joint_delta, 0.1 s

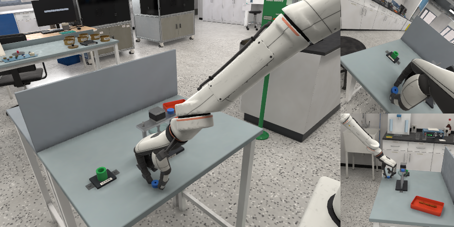R joints -25 12 124 -60 18 68, 579 205 22, 0 0 -100, 100 4 0, 11, tips 21 41 177, 22 86 179, 9 62 105, -14 57 94, -30 55 85. Torso joints 474. Base. Camera 136 623 574, 58 -67 -47, -77 -63 -5

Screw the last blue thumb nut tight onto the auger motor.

R500501500501500499489t501506499i501493498m500500498r499500499l501501499 B500500500
